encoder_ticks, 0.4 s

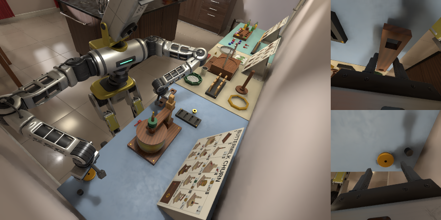R joints 98 71 -111 100 -90 88 1, 380 -403 845, -18 -10 -98, 47 -89 0, 80. L joints 95 31 -120 134 -92 95 27, 241 206 829, -12 51 -86, -97 -24 -1, 41. Torso joints 357. Base. Camera 749 -394 1581, -42 52 -74, 68 72 12
3163,2860,782,3190,1025,3049,2057,80,3133,2401,679,3570,997,3131,2352,41,357,0,0,2048

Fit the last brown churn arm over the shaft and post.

3163,2861,782,3190,1025,3048,2057,80,3265,2472,795,3612,1139,3128,2573,31,357,0,0,2048
